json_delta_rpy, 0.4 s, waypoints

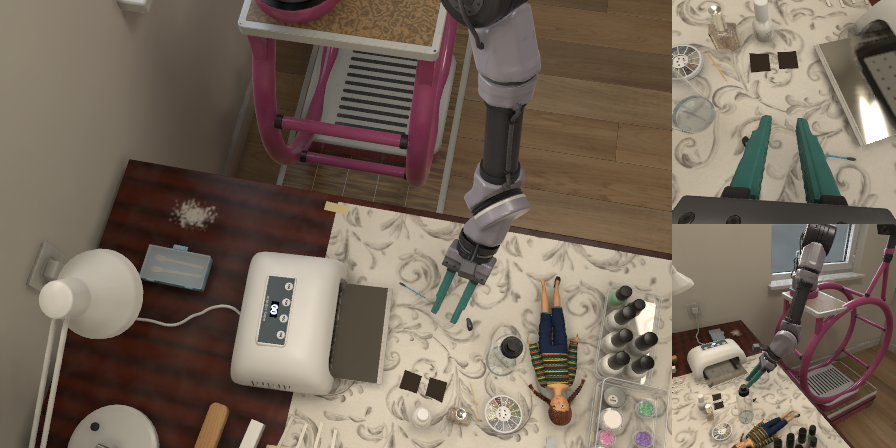R 745 286 813, 61 -19 -77, -30 -95 0, 27. Camera 1077 250 2098, -33 -14 -93, -21 97 -7

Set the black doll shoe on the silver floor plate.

{"arm": {"position": {"x": -14.5, "y": 48.3, "z": -15.8}, "rotation": {"roll": 0.3, "pitch": 0.6, "yaw": 24.9}}}
